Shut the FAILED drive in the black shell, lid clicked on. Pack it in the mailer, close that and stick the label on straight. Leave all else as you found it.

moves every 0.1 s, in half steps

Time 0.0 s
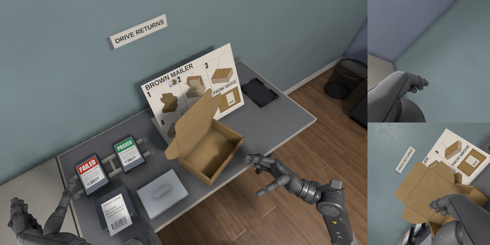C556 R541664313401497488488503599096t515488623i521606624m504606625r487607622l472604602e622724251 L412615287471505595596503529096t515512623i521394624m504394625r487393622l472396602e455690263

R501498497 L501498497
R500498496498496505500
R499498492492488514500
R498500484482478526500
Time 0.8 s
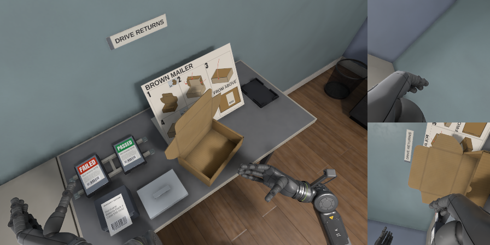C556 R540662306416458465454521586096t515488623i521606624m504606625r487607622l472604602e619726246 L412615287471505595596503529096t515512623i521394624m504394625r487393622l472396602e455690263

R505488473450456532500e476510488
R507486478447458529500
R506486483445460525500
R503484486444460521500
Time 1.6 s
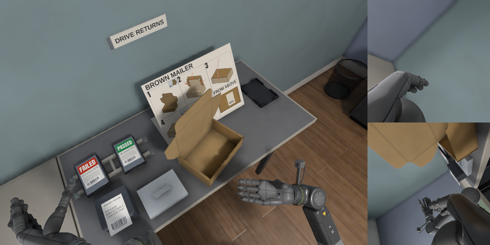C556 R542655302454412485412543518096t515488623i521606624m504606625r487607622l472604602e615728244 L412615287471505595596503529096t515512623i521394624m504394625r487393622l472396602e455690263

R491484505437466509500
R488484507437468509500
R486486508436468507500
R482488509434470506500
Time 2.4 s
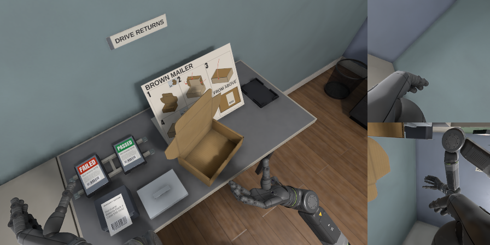C556 R533652310456424548416517449096t515488623i521606624m504606625r487607622l472604602e623724251 L412615287471505595596503529096t515512623i521394624m504394625r487393622l472396602e455690263

R466500511431478498500
R462504508431480498500
R462506506433482498500
R460506502435484499500
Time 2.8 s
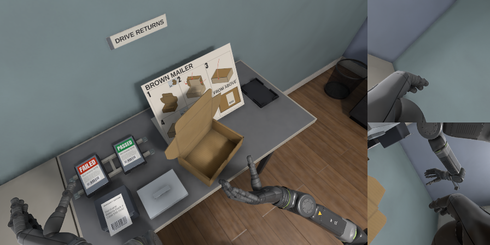C556 R525654313447453571423490436096t515488623i521606624m504606625r487607622l472604602e634712265 L412615287471505595596503529096t515512623i521394624m504394625r487393622l472396602e455690263

R462508501437486496500
R462512501435490497500
R460514500431492494500
R456518495431494494500
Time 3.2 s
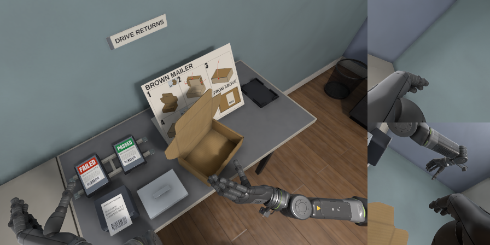C556 R517658314442490580427463442096t515488623i521606624m504606625r487607622l472604602e640688284 L412615287471505595596503529096t515512623i521394624m504394625r487393622l472396602e455690263

R457518493431498492500
R455520487430500490500
R456518485430504490500
R457520482428508491500
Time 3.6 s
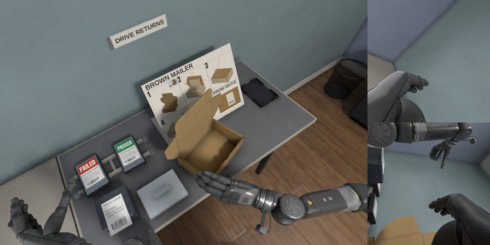C556 R508664312444532576424444467096t515488623i521606624m504606625r487607622l472604602e632674295 L412615287471505595596503529096t515512623i521394624m504394625r487393622l472396602e455690263

R460520479427512489500
R463520475431516487500
R464516473433522487500e420464530
R467514474434526489500e415468524
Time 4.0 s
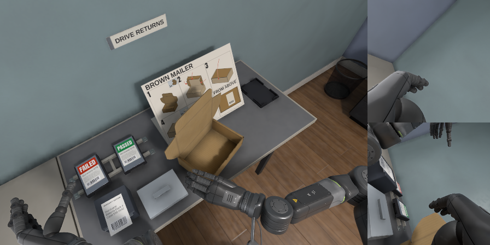C556 R500670307456569557418444505096t515488623i521606624m504606625r487607622l472604602e617667302 L412615287471505595596503529096t515512623i521394624m504394625r487393622l472396602e455690263

R469510473436532488500
R473508474439536485500
R476504471442540483500
R479500472447546484500
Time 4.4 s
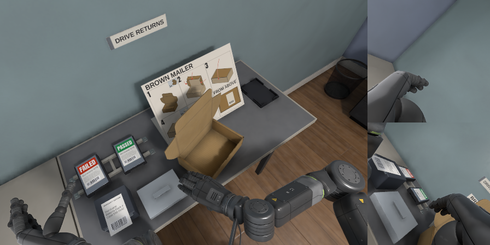C556 R495673301476592531420463547096t515488623i521606624m504606625r487607622l472604602e599661305 L412615287471505595596503529096t515512623i521394624m504394625r487393622l472396602e455690263

R481496473451550482500e398466496
R482490475457552482500e409442491
R485486476461556481500e420414487
R488484479470550483500e436410483
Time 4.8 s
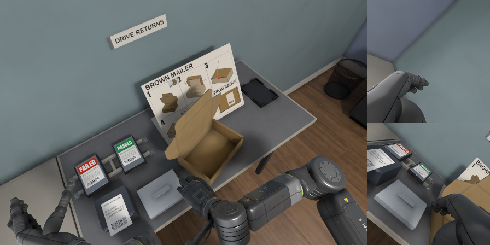C556 R492672295495600507442492581096t515488623i521606624m504606625r487607622l472604602e580650303 L412615287471505595596503529096t515512623i521394624m504394625r487393622l472396602e455690263

R494486485481538488500e460428485
R499490492489522493500e479456489
R501494497495510498500e492480495
hold
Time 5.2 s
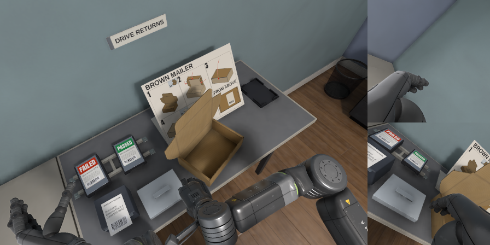C556 R491671293500600500454500589096t515488623i521606624m504606625r487607622l472604602e574640301 L412615287471505595596503529096t515512623i521394624m504394625r487393622l472396602e455690263

hold
hold
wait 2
R504496499
R506496498
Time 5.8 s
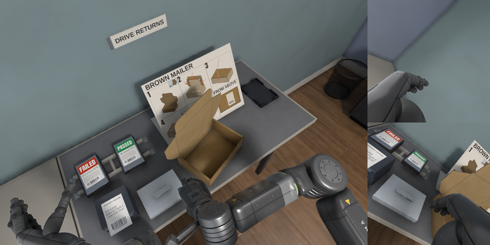C556 R491670293500600500453500589096t515488623i521606624m504606625r487607622l472604602e574640301 L412615287471505595596503529096t515512623i521394624m504394625r487393622l472396602e455690263

hold
hold
L504496499
L503494503494502507500
R502500499e502488499 L505490509487502516500
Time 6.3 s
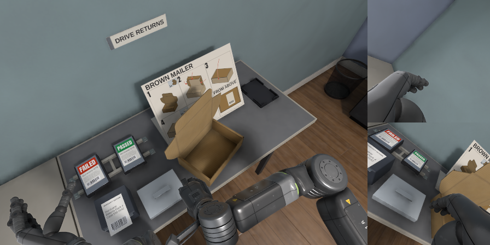C556 R491670293500600500453500588096t515488623i521606624m504606625r487607622l472604602e575640301 L412614288471507595596506529096t515512623i521394624m504394625r487393622l472396602e454690263

R500504500e504480499 L508484516475506529500
R501506502e504482499 L511478524464508539500
R501510502e502494499 L511478528456512547500
R501512502 L510484533454514549500
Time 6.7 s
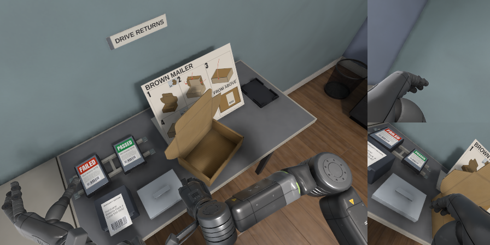C556 R491672294500600500454500589096t515488623i521606624m504606625r487607622l472604602e575637301 L413612292472521594592533520096t515512623i521394624m504394625r487393622l472396602e446689259

R501514502 L509494535453518550500
R501514504 L508502538453522550500
R500514504 L505512537454526547500
R500514504 L504520535455528545500
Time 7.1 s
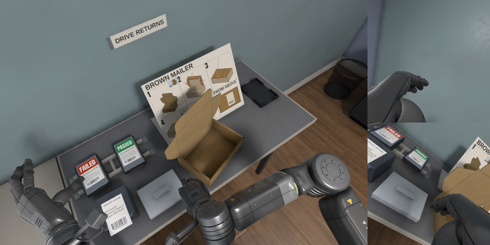C556 R490676295500600500453500589096t515488623i521606624m504606625r487607622l472604602e576639301 L414614301475545586572568486096t515512623i521394624m504394625r487393622l472396602e436687251

R499514503 L503528535457532544500
R501514502 L502532533456534542500
R501512502 L499538532455538540500
R501510504 L499540530457540538500
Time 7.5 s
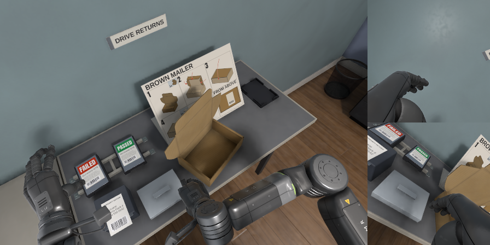C556 R490679295500600500453500588096t515488623i521606624m504606625r487607622l472604602e576641302 L414623307478563574543575449096t515512623i521394624m504394625r487393622l472396602e428686241

R501506502 L499540526460542534500
R501504502 L498538524463542531500
R502502499 L499528515471534524500
L501518508480522516500
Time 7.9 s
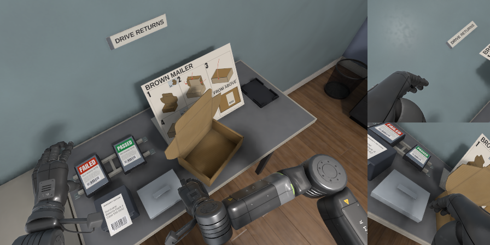C556 R490680296500600500453500588096t515488623i521606624m504606625r487607622l472604602e576642302 L414630311482576563512565425096t515512623i521394624m504394625r487393622l472396602e422682235

R504500499 L503506503490512508500
L503500501
R502498499
hold
hold
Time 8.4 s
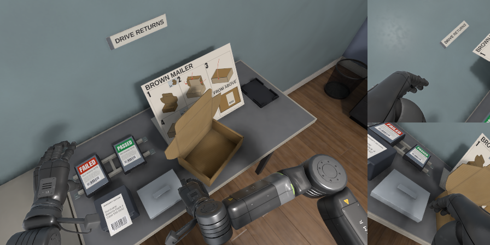C556 R490680296500600500453500589096t515488623i521606624m504606625r487607622l472604602e576642302 L413631312483577561508563423096t515512623i521394624m504394625r487393622l472396602e421680235

hold
hold
L506494498
L507494497
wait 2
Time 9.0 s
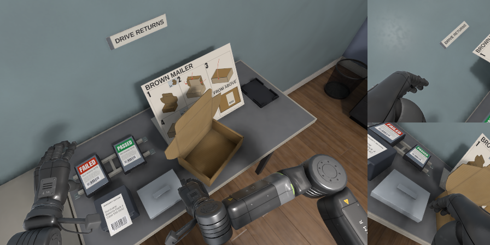C556 R490680296500600500453500588096t515488623i521606624m504606625r487607622l472604602e576642302 L414631312483577561508563423096t515512623i521394624m504394625r487393622l472396602e421680235

hold
B502502501
B511509506
B523519513
L493504505500500500500 B533528519
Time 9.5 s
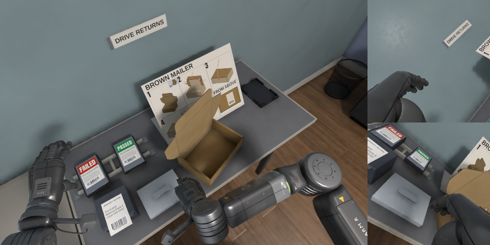C556 R485679298499600501452499588096t515488623i521606624m504606625r487607622l472604602e569642306 L409630312481577561509564423096t515512623i521394624m504394625r487393622l472396602e416680236

B537532521
B534530519
B524521513
B511509506
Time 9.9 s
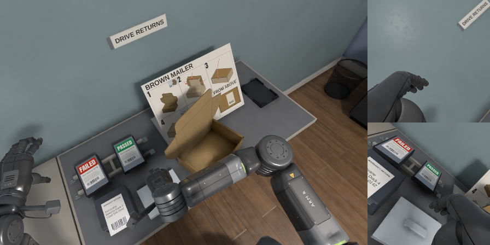C556 R462681307501600500447501585096t515488623i521606624m504606625r487607622l472604602e549642318 L385632317479577560514563423096t515512623i521394624m504394625r487393622l472396602e400680240

hold
hold
hold
hold
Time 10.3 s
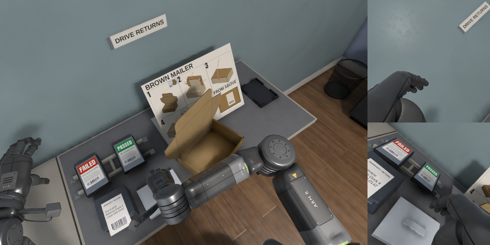C556 R465679305499600500447499585096t515488623i521606624m504606625r487607622l472604602e549642318 L388630315478577560513564424096t515512623i521394624m504394625r487393622l472396602e400680240

hold
hold
hold
hold
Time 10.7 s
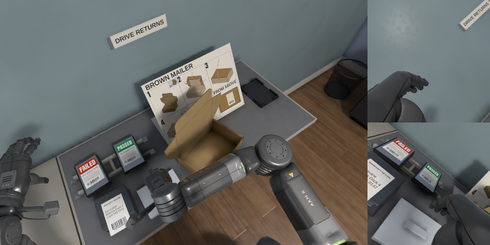C556 R463680306500600500447500585096t515488623i521606624m504606625r487607622l472604602e549642318 L387631316478577560514563424096t515512623i521394624m504394625r487393622l472396602e400680240

hold
hold
Lt500501500i500498500
Lt500507497i500492496m500495498r500498499
